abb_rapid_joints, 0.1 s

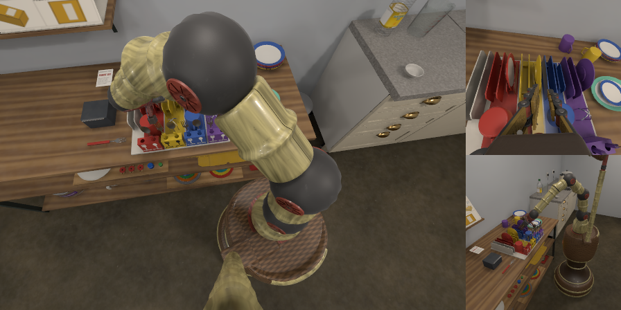R joints -31 8 31 95 -60 44 91, 641 178 200, 55 -37 -75, -33 -92 21, 18. Torso joints 126. Base. Camera 30 169 833, 36 -18 -92, -44 -90 0
MoveAbsJ [-31.4,7.8,31.4,94.5,-60.3,43.9,91.2], vmax, fine, tool0;
g_MoveTo 18.1;
Set_torso [125.7];
Set_base [0.0,0.0,0.0];

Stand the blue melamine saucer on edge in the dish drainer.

MoveAbsJ [-26.0,7.3,29.4,97.5,-52.2,43.2,79.6], vmax, fine, tool0;
